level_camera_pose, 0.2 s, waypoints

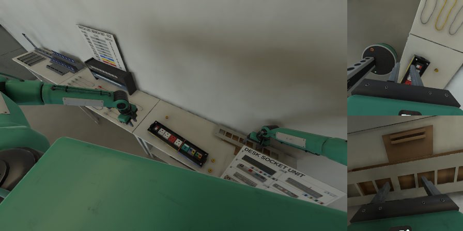R 573 825 313, 0 100 0, -87 0 49, 88. L -254 622 377, 0 100 0, 37 0 93, 29. Base. Head 14 55. Camera 856, 0 82 57, 100 0 0
R643706328500600500413500549088 L437655344500600500537500593029 B500500500 E500500

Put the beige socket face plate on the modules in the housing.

R643707328500600500413500549088
